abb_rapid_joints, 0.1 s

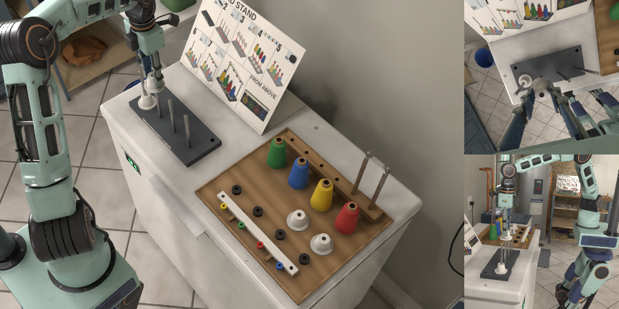R joints -60 38 -40 84 25 68 21, 485 306 207, 0 0 -100, -8 -100 0, 35. Torso joints 399. Base. Camera -35 -553 1209, 40 42 -82, 72 -70 -1
MoveAbsJ [-60.4,37.5,-40.1,84.2,24.9,67.5,21.4], vmax, fine, tool0;
g_MoveTo 35.5;
Set_torso [398.7];
Set_base [0.0,0.0,0.0];

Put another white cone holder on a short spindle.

MoveAbsJ [-60.4,37.8,-39.9,84.7,25.1,66.8,21.3], vmax, fine, tool0;
g_MoveTo 25.8;
Set_base [-0.2,0.2,0.0];
